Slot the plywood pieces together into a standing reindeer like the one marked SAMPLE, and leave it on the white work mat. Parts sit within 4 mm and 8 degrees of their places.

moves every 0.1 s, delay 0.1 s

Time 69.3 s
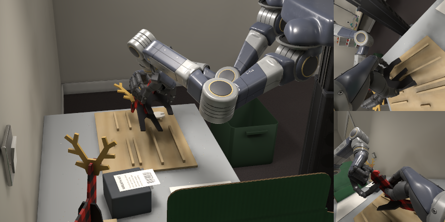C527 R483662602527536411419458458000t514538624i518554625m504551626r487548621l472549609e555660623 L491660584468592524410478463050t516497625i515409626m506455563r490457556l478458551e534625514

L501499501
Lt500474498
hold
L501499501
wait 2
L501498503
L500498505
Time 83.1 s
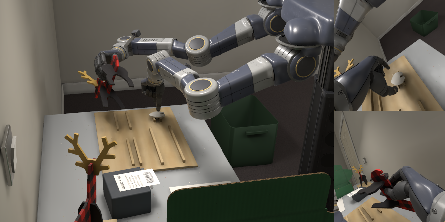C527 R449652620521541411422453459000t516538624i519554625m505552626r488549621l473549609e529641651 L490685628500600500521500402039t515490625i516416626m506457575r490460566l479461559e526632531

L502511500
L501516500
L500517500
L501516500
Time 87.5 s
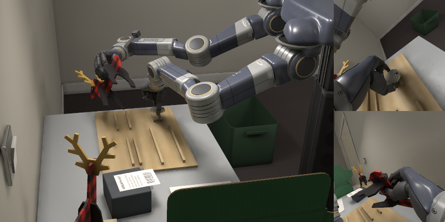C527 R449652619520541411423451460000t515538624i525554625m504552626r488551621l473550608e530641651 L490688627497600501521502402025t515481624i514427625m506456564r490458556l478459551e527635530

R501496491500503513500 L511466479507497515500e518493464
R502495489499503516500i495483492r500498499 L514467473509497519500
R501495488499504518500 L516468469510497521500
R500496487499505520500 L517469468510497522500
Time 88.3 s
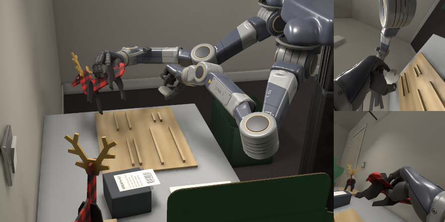C527 R448649609485541410455416469000t516536625i528551625m503552626r488552621l473550608e535645639 L500656601437573526515544411025t515481624i514427625m506455563r490457556l478458551e567642494

R514493491499502514500 L500481464507502520500
R518492492499502511500 L494486463505503518500
R522492493500501509500i498483492r500499499 L487488459505505518500
R528489493500500509500 L482489455505507518500e504436495
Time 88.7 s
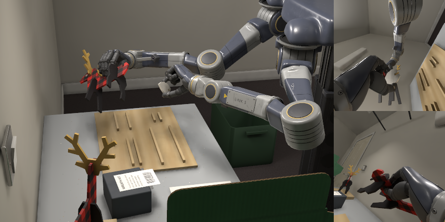C527 R453646605476537410469409471000t516538624i520554625m503550625r489548620l473550608e539648633 L498649586421552533499553415025t515481624i514427625m506455563r490457556l478458551e581626486

R533488493500500509500t502529487m502494497r500498499 L480489452504510519500e502469500
R536487492500500508500i492483491r500495497 L479490449503511520500e494489502
R537486491500499509500 L477490446503512521500e487503502
R538486492500499509500 L475489445504512521500e479516503
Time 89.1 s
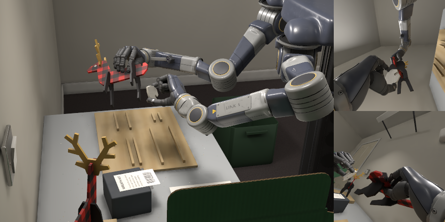C527 R468641602471534410481406471000t517537625i523553625m505551625r488548619l473550608e549653622 L488644564416525548471553420025t515481624i514427625m506455563r490457556l478458551e582607485

R537487492500500509500t502530486i499483492r500502501 L475490447504511521500e472522505
R532488493500500508500t501530486i501484493r500503502e513504492 L477491454504510519500e469524508
R527489495500499506500i499483492m500495497r500500501e517503490 L481492463503508516500e469523510
R520493497500500504500t499529486i495483492m500494497r501495497e513502493 L487494475502505511500
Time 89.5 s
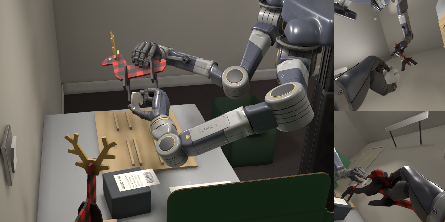C527 R483635598466530411495405470000t518538624i520555625m505551626r488549620l473550608e562657614 L477639539422496563442543431025t515481624i514427625m506455563r490457556l478458551e568616488

R513496498500500503500m500493497r500499500 L492496486502503507500t500484497
R507497500m500494497r500498499 L496497495
hold
hold
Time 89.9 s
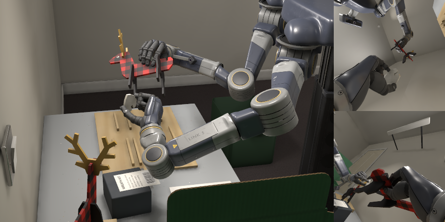C527 R487634597466529411497405470000t518538624i523554625m504551626r488549620l473550608e565657613 L475638535425490565437540433025t514481624i514427625m506455563r490457556l478458551e564619490

hold
Rt499529487r501496498 L501499501
hold
hold
R500499503 B499500502
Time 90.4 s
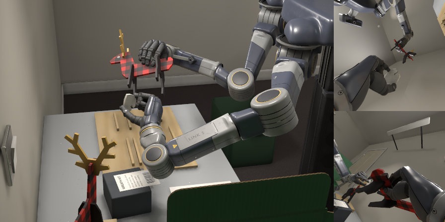C527 R486634597466529411497405470000t518538624i523554625m504551626r488548620l473550608e565657613 L475638535425490565437540433025t514481624i514427625m506455563r490457556l478458551e564620490

R499499505t498529486 B498500504
R499498506500501501500 B498500505
R499498507500502501500 B497500506
R497499509500502500500 B496500508
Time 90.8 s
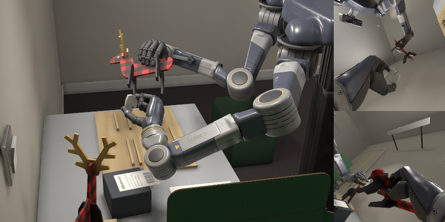C527 R486634597466529411497405470000t517538625i523554625m504551626r488548620l473550608e564657613 L476638534424490564438540433025t514481624i514427625m506455563r490457556l478458551e566620489

R496500510500502500500 B495500510
R495499511500502500500 B495500512
R495499513500503500500 B494500513
R494499515500503500500t497529487i496481491 B493500514
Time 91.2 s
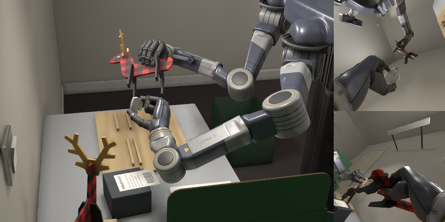C527 R486634597466529411497405470000t517538624i523554625m504551626r488548620l473550608e564657613 L481638528422490561440540430025t514481624i514427625m506455563r490457556l478458551e574620487

R493499516500503500500 B493500515
R493499516500503501500 B492500516
R492499518499504501500e490497504 B492500518
R492499519499504500500e490496504 B491500519
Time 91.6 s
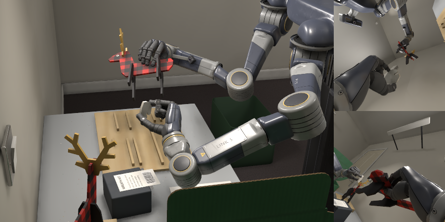C527 R486634597466529411497405470000t517537625i524553625m504551625r488548620l473550608e564657612 L489638522419490558444540428025t514481624i514427625m506455563r490457556l478458551e583620485

R491499519500504500500 B491500520
R491500521501504500500t497530485r501495497 B490500521
R491499521500504500500 B490500521
R490499522500505500500 B490500522
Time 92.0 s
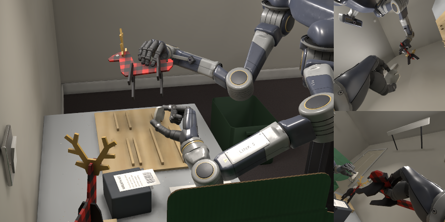C527 R486634597466529411497405470000t516536625i524552625m504551625r488548620l473550608e563656611 L499638514415490552449540424025t514481624i514427625m506455563r490457556l478458551e596620483

R489499523500505500500 B489500523
R489500523500505500500 B489500523
R490499523500505501500e487496507 B489500523
R489499523500505501500 B489500524
